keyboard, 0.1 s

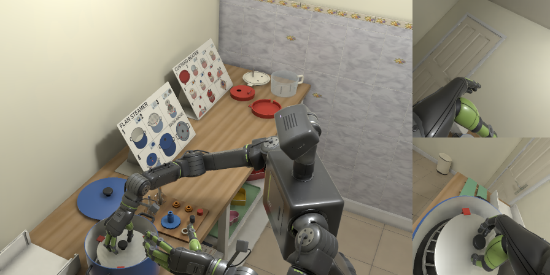R -277 1276 1154, 0 100 1, -68 1 -73, 48, tips 15 15 124, 24 79 125, 6 77 125, -10 41 60, -22 40 54. L -82 901 855, -47 0 88, 86 24 46, 96, tips 15 12 123, 21 -106 124, 4 -106 125, -13 -107 122, -28 -104 102. Base. Camera 1400, 1 58 81, 100 -1 0

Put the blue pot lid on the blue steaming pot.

R> x5 middle 0 -1 0 little -1 0 1
